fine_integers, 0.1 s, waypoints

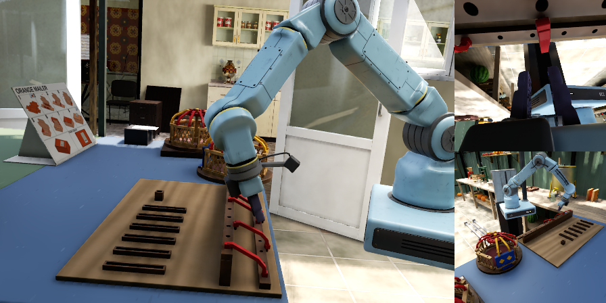R 388 361 106, -31 -21 -93, 53 -85 1, 20. Base. Camera 188 1093 393, 35 -91 -21, -93 -37 7
38777,36144,10637,28633,8100,-5528,1982,0,0,0

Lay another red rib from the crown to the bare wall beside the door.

39859,35114,7772,28648,8080,-5525,1982,-15,-9,-5
